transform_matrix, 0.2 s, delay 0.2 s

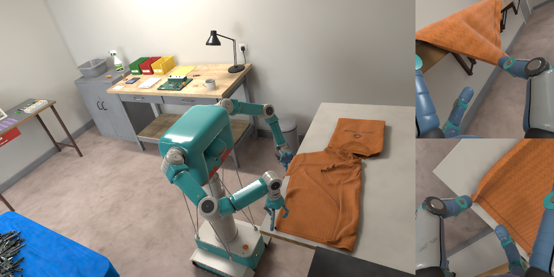R 533 -215 887, 0 0 -100, 100 10 0, 44, tips 0 -29 123, 95 0 110, 0 28 123, -92 0 112. L 410 304 725, 51 -86 4, -84 -48 26, 47, tips 0 30 123, 97 0 108, 0 -30 123, -96 0 108. Base. Camera 968 -1074 2000, -54 65 -54, 84 50 -23
right matrix: -0.099 0.995 0.002 0.533 0.995 0.099 -0.002 -0.215 -0.002 0.002 -1.000 0.887; gripper: 0.044; thumb: 0.000 -0.029 0.123; index: 0.095 0.000 0.110; middle: 0.000 0.028 0.123; ring: -0.092 0.000 0.112
left matrix: 0.203 -0.838 0.507 0.410 0.166 -0.481 -0.861 0.304 0.965 0.259 0.041 0.725; gripper: 0.047; thumb: 0.000 0.030 0.123; index: 0.097 0.000 0.108; middle: 0.000 -0.030 0.123; ring: -0.096 0.000 0.108
base: 0.000 0.000 0.000

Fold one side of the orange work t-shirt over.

right matrix: -0.099 0.995 0.004 0.529 0.995 0.099 0.000 -0.215 -0.001 0.004 -1.000 0.874; gripper: 0.043; index: 0.096 0.000 0.108; ring: -0.096 0.000 0.108
left matrix: 0.205 -0.837 0.508 0.413 0.165 -0.482 -0.860 0.292 0.965 0.260 0.040 0.724; index: 0.097 0.000 0.109
